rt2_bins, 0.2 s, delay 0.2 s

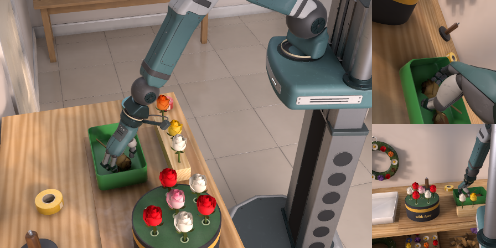R 597 225 38, 1 -26 -97, 73 66 -17, 50, tips 16 13 124, 21 79 125, 4 78 125. Camera 475 1216 947, -5 -79 -62, -100 5 1

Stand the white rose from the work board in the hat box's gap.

0 127 128 154 129 128 127 122 128 128 128 128 128 128 128 129 129
